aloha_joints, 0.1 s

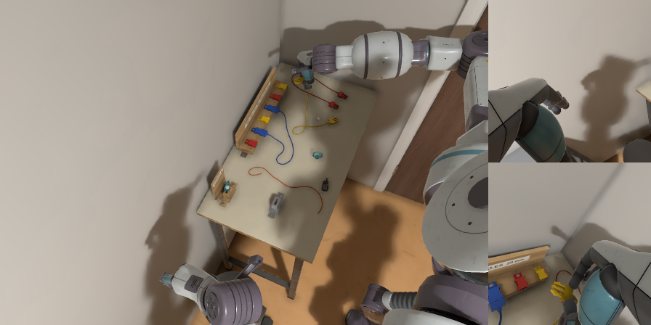R joints 41 80 -30 107 42 -77 85, 621 -631 937, 1 2 -100, 56 -83 -1, 10, tips 24 36 133, 27 76 136, 9 56 79. L joints 64 56 -26 140 54 -105 54, 550 241 1130, 0 0 -100, -100 0 0, 119, tips 21 14 152, 30 -130 154, 6 -130 154. Torso joints 494. Base. Camera 314 372 2130, 26 -43 -87, -90 -44 -5
[1.111, 0.971, -0.452, 2.435, 0.939, -1.825, 0.951, 1.00, 0.021, 0.014, 0.152, 0.030, -0.130, 0.154, 0.006, -0.130, 0.154, 0.721, 1.399, -0.531, 1.864, 0.728, -1.338, 1.478, 0.08, 0.024, 0.036, 0.133, 0.027, 0.076, 0.136, 0.009, 0.056, 0.079, 0.494, 0.000, 0.000, 0.000]

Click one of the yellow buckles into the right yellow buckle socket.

[1.115, 0.971, -0.450, 2.435, 0.942, -1.827, 0.950, 1.00, 0.021, 0.014, 0.152, 0.030, -0.130, 0.154, 0.006, -0.130, 0.154, 0.797, 1.220, -0.575, 1.716, 0.595, -1.559, 1.676, 0.00, 0.025, 0.044, 0.129, 0.028, 0.066, 0.131, 0.009, 0.055, 0.080, 0.493, 0.000, 0.000, 0.000]
